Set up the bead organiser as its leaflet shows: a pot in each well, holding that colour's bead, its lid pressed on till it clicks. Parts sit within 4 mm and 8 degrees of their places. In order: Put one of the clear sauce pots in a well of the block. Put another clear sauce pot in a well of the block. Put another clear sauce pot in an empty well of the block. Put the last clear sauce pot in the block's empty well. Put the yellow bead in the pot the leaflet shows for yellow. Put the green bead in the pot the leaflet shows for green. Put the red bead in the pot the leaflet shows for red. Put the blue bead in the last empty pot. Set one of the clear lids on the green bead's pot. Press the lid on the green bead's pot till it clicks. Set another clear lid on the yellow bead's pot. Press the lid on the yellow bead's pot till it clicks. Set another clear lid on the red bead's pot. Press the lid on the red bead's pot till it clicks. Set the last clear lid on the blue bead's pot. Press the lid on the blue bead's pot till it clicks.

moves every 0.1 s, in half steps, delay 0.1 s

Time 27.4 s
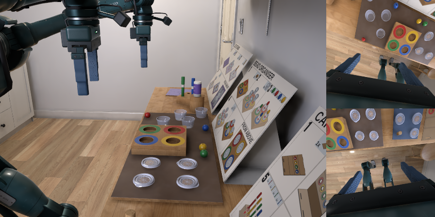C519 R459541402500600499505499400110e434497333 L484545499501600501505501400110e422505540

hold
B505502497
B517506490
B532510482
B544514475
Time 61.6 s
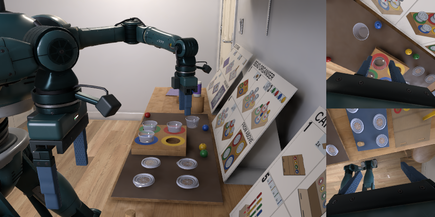C519 R461568351500600500493500400110e403523304 L518584478501600500524500403048e471521537

L460518412
L468526427499500502500
L481530454
L491528477
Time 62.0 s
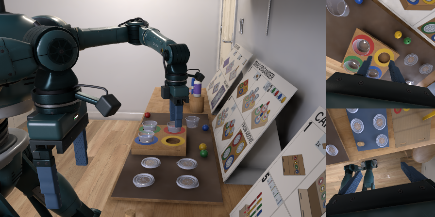C519 R461568351501600500493500400110e403523304 L510587459500600500524500403048e477521526

L497516492
hold
hold
hold
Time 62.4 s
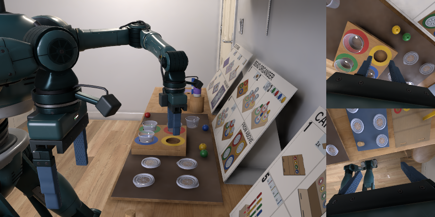C519 R461568351500600500493500400110e403523304 L509591456500600500524500403048e478523524

L502488510500500500520
L509478523
L523480551
L535490579
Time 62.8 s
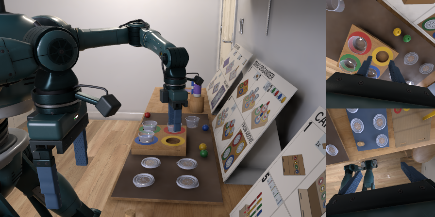C519 R461568351500600500493500400110e403523304 L510588459500600500524500403048e477522526

L543500599
L545506607
L548514611
L547520608e476504537
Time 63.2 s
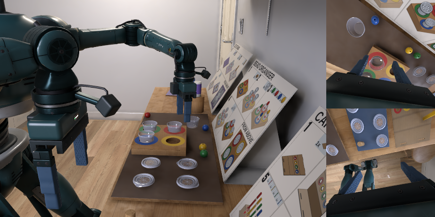C519 R461568351500600500493500400110e403523304 L519588481500600500524500403068e471522537

L542526596
L536528582
L525528560
L516522538501500498500
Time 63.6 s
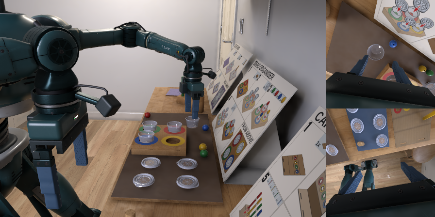C519 R461568351500600500493500400110e403523304 L527594500499600500524500403068e467524543

L507512517
hold
hold
hold
L501514498
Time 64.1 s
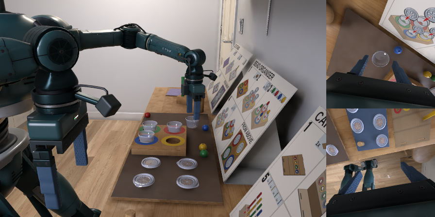C519 R461568351500600500493500400110e403523304 L529596504500600500524500403068e466526544

L500526500500500500497
L500530500
L500524500500500500497
L500514500
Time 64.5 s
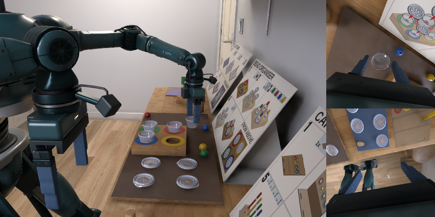C519 R461568351500600500493500400110e403523304 L529600504500600500524500403065e467528544

L500504500500500500497
hold
L500500500500500500497
hold
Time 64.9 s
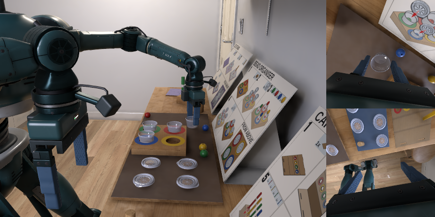C519 R461568351500600500493500400110e403523304 L529602504500600500524500403059e467529543

L500500500500500500497
hold
L500500500500500500497
hold
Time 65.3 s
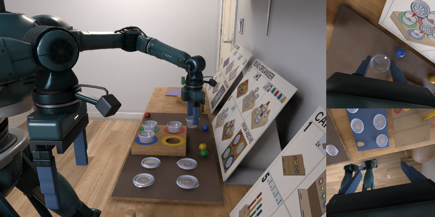C519 R461568351500600500493500400110e403523304 L529602504500600500524500403053e467529543

L500500500500500500497
hold
hold
L500500500500500500496
L500500500500500500509
hold
L500500500500500500497
L500500500500500500509
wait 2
L500484500
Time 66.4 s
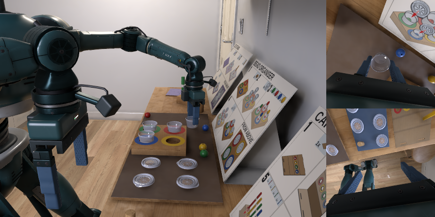C519 R461568351500600500493500400110e403523304 L529602504500600500524500403049e467529543

L498464495
L490444477
L480436456
L471442431
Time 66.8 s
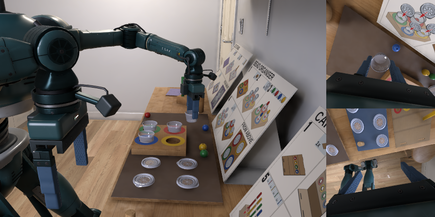C519 R461568351500600500493500400110e403523304 L527592499500600500524500403049e467524544

L462454413
L457470401e522478466
L454482397
L454496397
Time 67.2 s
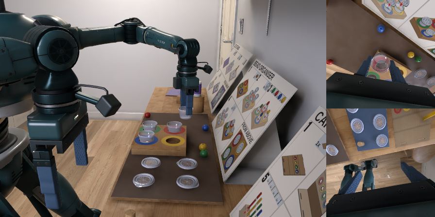C519 R461568351500600500493500400110e403523304 L519585482500600500524500403049e469521540

L456504398
L461516410
L469526425
L480532451
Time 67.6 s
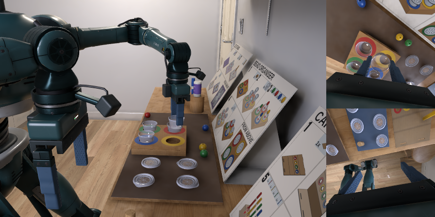C519 R461568351500600500493500400110e403523304 L511586461500600500524500403049e475520529

L490528477
L495516493
L499506497
hold
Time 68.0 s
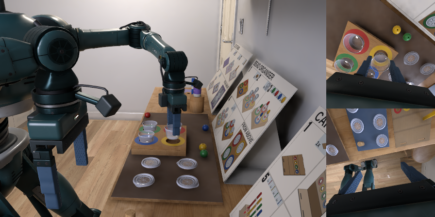C519 R461568351500600500493500400110e403523304 L508591456500600500524500403049e478523524

hold
L500510500
L500522500
L500528500
L500524500500500500512
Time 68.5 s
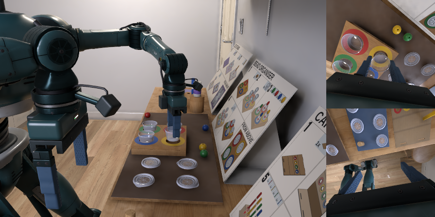C519 R461568351500600500493500400110e403523304 L509594456500600500524500403049e478524524

L500514500
hold
hold
hold
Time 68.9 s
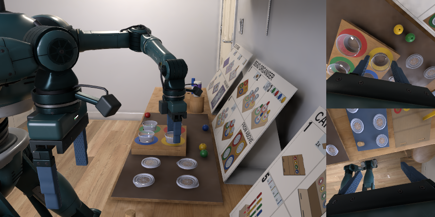C519 R461568351500600500493500400110e403523304 L509597456500600500524500403061e478526524

hold
L502480501
L510464498500492500478
L538468497500458500500e506482485
Re500500500 L561486496502422501500e510490469
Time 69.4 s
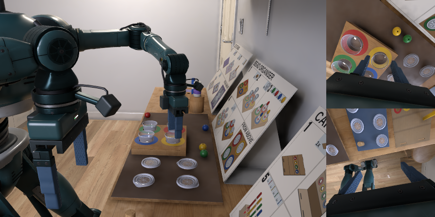C519 R461568351500600500493500400110e403523304 L510592456500600500530500405055e478524524

L569500498502404501500e512502464
Re500506500 L563510497500398500500e510508464
L561516496500396500500
L558528497501402498500
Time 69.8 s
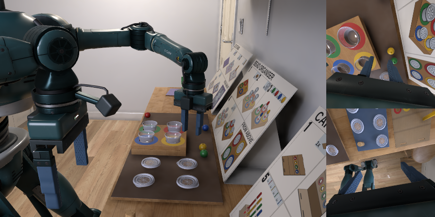C519 R461568351501600500493500400110e403522304 L524593455500600500585500447039e480524517

L544530498501426498500
L527530500501454498500
L513520500500480500500
hold
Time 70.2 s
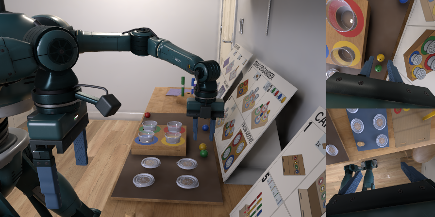C519 R461568351501600500493500400110e403523304 L532599455500600500600500493039e482528509

hold
hold
L497514501501500498500
L497530501501500498494
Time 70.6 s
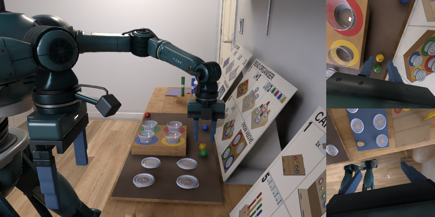C519 R461568351500600500493500400110e403523304 L533599455500600500600500493039e482528509

L496534500
L498526499
L498514499
hold
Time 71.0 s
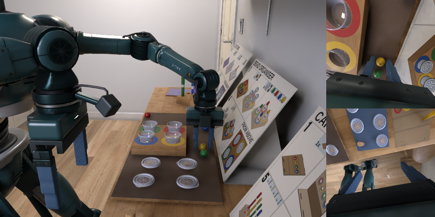C519 R461568351500600500493500400110e403523304 L532605455500600500600500493033e482531508

hold
L500500500500500500487
hold
hold
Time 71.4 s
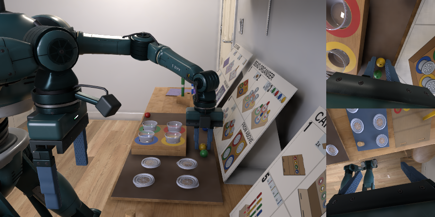C519 R461568351500600500493500400110e403523304 L532605455500600500600500493024e482532508

hold
hold
L500500500500500500495
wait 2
L500486500
L497468501
L486450502
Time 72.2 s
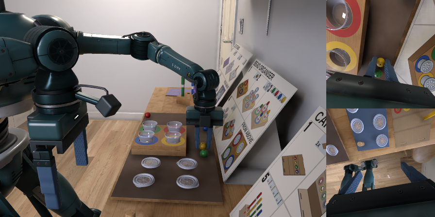C519 R461568351500600500493500400110e403523304 L532604455500600500600500493023e482531509

L468440501
L440444502
L421456504
L419476505
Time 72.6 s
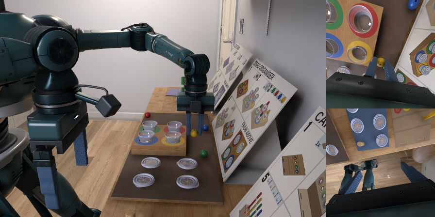C519 R461568351500600500493500400110e403523304 L522592455501600500600499493023e480524515

L427492505
L448506504
L470512502
L486510502
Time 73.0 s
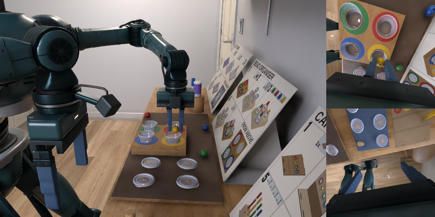C519 R461568351500600500493500400110e403523304 L509591456501600500600499493023e478521523

L496504500499500502500
hold
hold
L500508500
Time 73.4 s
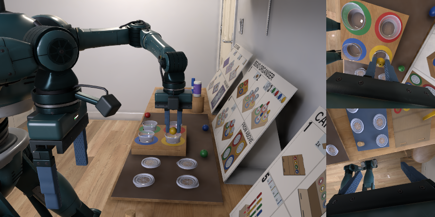C519 R461568351500600500493500400110e403523304 L508591456500600500600500493023e478522524

L502514501500500500510
L502512501500500500508
hold
hold
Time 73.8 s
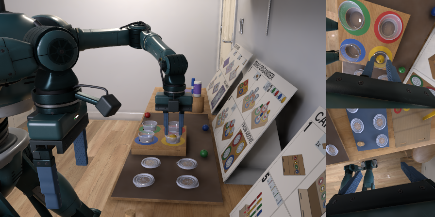C519 R461568351500600500493500400110e403523304 L508594456500600500600500493031e478523524

hold
hold
hold
hold
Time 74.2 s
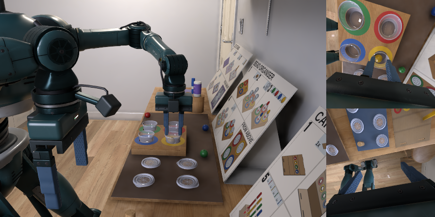C519 R461568351500600500493500400110e403523304 L508594456500600500600500493031e478523524

hold
hold
hold
hold
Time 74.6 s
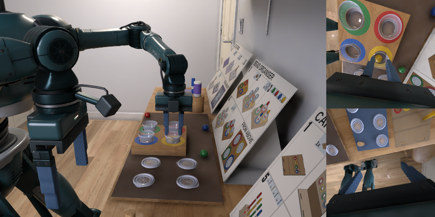C519 R461568351500600500493500400110e403523304 L508593456500600500600500493031e478523524

hold
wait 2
L498500499500494500485
L488498496500460500500e500490500
L480498494502430501470
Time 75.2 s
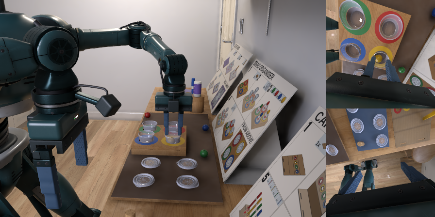C519 R461568351500600500493500400110e403523304 L508593456500600500600500498025e478523524

L487498495502446501500
L494502499500478500500
hold
hold
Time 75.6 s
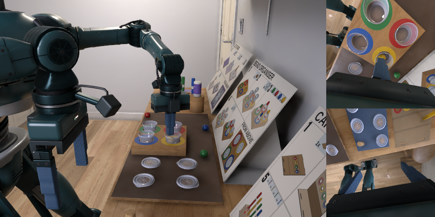C519 R461568351500600500493500400110e403522304 L506593455500600500596500529000e478522524

L500510500
L500518500
L500518500
L503512499
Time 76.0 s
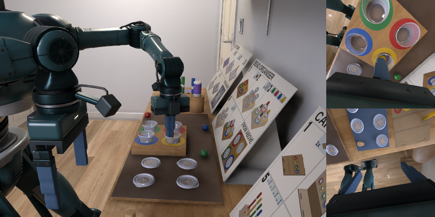C519 R461568351500600500493500400110e403522304 L506596455500600500596500529000e478523524

L510506503
L517506507
L520506508
L517508507
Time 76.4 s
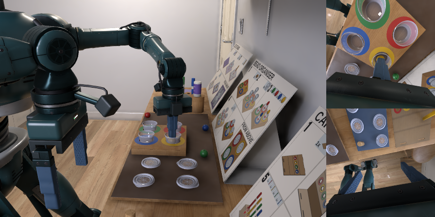C519 R461568351501600500493500400110e403522304 L508596456500600500596500529000e478523524

L512506504
hold
L499504502
L495502502
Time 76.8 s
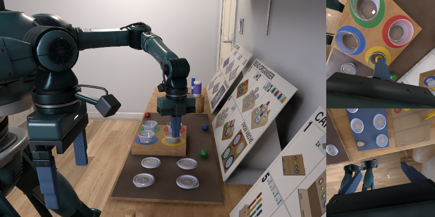C519 R461568351500600500493500400110e403522304 L510596457500600500596500529000e478524523

L493502501
L495502502
L497496501
L499488502
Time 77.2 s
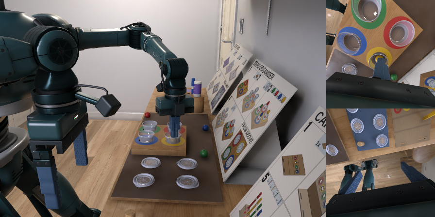C519 R461568351500600500493500400110e403522304 L509596457500600500596500529000e478524524

L496482498
L496480495500500500534
L496486495
hold
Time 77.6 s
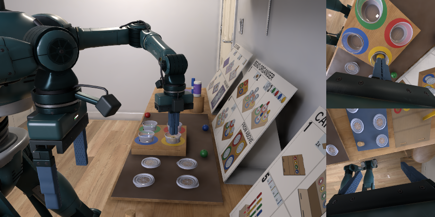C519 R461568351500600500493500400110e403522304 L508593456500600500596500529005e478522524

L500500500
hold
hold
hold
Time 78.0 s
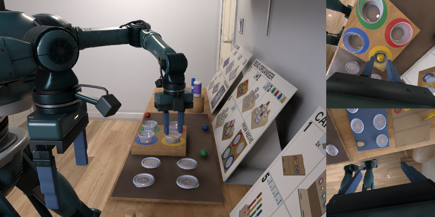C519 R461568351500600500493500400110e403522304 L508593456500600500596500529034e478522524

hold
L509486496500508500505
L519476490500522500500
L535480480500554500500
L547494475500584500500
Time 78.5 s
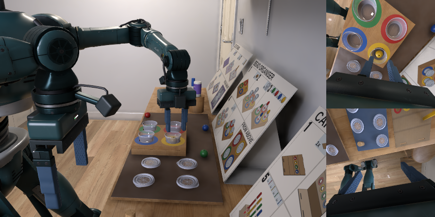C519 R461568351500600500493500400110e403522304 L511589455500600500598500517039e478521523

L549504476500600500500
L545508478498604499500
L542512479498604499500
L540518480498604499500
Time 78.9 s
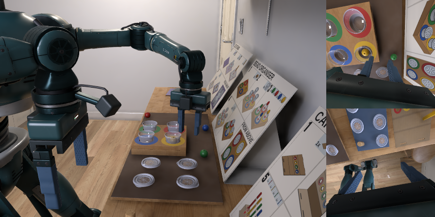C519 R461568351500600500493500400110e403522304 L521590450500600500585500448039e481523514

L541526478499604497500
L540530480499598497500
L532532483500576500500
L522530489500548500500
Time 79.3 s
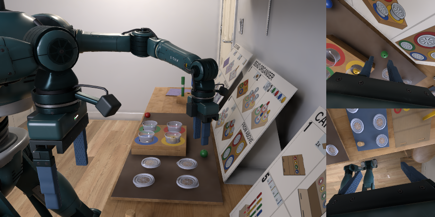C519 R461568351500600500493500400110e403522304 L530596446500600500529500404039e482528505

L512518495499524497500
hold
hold
L500500500
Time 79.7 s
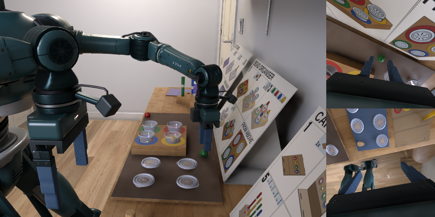C519 R461568351500600500493500400110e403522304 L532599445500600500513500401039e483531501

L500502500
L501514498
L501528498499500502494
L499532497
L498526499500500500500
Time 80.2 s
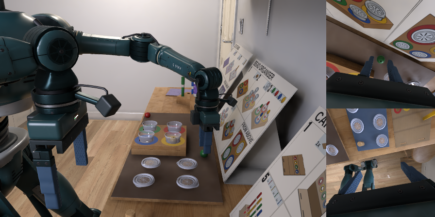C519 R461568351500600500493500400110e403522304 L532602444500600500514500401035e483532500

L500514500
hold
L500500500
L500500500500500500487
